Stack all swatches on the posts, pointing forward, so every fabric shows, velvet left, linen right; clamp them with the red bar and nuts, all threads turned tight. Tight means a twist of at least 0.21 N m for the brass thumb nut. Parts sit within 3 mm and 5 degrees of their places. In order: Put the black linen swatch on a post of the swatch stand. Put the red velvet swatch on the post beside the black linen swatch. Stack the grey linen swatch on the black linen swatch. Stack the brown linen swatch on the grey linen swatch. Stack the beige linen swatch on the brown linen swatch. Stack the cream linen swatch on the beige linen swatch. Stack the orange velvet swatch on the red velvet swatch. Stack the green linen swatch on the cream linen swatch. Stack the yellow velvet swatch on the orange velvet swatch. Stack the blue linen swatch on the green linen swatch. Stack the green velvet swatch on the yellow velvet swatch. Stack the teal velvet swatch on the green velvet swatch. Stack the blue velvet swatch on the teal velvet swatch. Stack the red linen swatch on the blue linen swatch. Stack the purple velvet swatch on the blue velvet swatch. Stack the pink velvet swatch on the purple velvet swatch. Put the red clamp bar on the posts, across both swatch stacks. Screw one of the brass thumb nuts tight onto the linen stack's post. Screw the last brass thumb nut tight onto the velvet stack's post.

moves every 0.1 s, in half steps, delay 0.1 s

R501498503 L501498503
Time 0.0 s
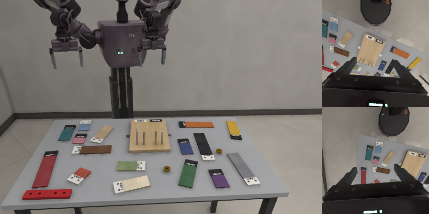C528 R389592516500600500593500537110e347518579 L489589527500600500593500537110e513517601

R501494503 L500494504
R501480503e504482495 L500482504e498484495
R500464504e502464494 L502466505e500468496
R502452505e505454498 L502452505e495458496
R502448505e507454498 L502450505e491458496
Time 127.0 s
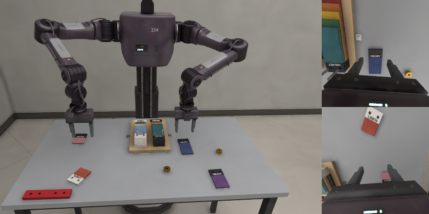C528 R413655462500600501400501492070e372550514 L532664490500600500600500509070e591567524

hold
hold
hold
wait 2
R504498501 L504500501
R506498502
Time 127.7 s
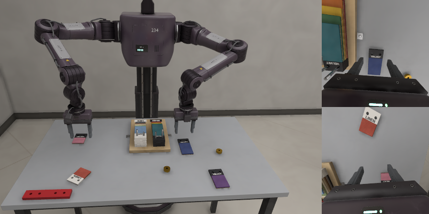C528 R413655462500600500400500492070e373550513 L532665490500600500599500511070e591568524

L503500503
hold
hold
L501506503
L501514503
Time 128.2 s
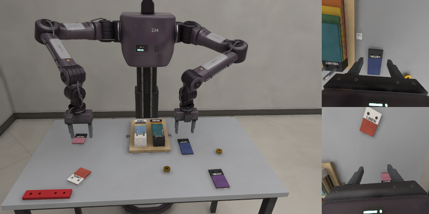C528 R413655462500600500400500492070e373550513 L532665490500600500599500511070e591568524

L503530503497500501500
L504544501
L502550501
L500548500500500500500
L501536503
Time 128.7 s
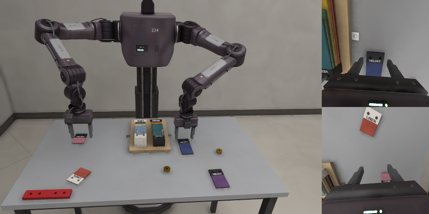C528 R413655462500600500400500492070e373550513 L533677490500600500599500511070e589574524

L501520503
L499508502
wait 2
L501498503500500500460
L501498503500500500460
L501498503500500500460
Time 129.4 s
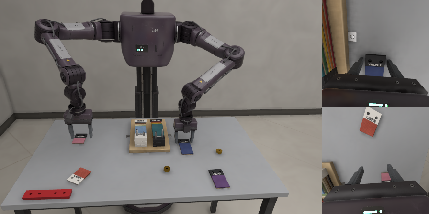C528 R413655462500600500400500492070e373550513 L533680490500600500599500511070e589575524

hold
L502498501500500500460
L502498501500500500490
L499498502500500500490
R501500498500506500500 L499490502498500499490
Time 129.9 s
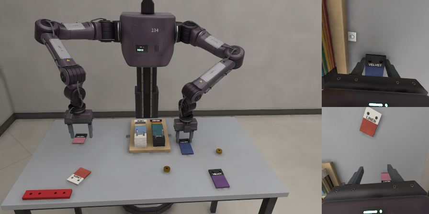C528 R413655462500600500400500492070e373550513 L533680490500600500599500511057e588575524

R500502494500514500500 L501476503
R501510485500530500500 L499446502499502502500e507470498
R500518477500546500500 L496416505502510501500
R502526471500552500500 L493398508500524500500
R502530471497552501500 L485396511500542500500e503438493
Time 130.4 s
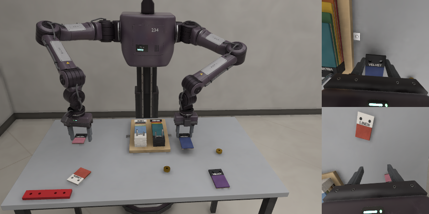C528 R413659457500600501402500519070e376553510 L532666490500600499600500506057e592567525

R501526481497538501500 L476416519501566498500e490432481
R499520491500520500500 L467446524501586498500e475438476
R500514500 L462474526501598498500e470456472
L460490526500604500500e469476475
R501500503 L460498526500606500500e469488475
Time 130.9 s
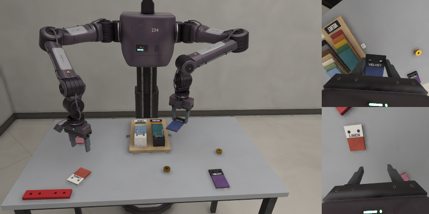C528 R413665453500600501409500542070e379556507 L524650495500600499577499436057e587552519

L462500528500606500500e469490475
L459496525500606500500e463484473
L460502528500606500500e461488474
L460500526500608500500e462488477
L459496525500608500500e462486477
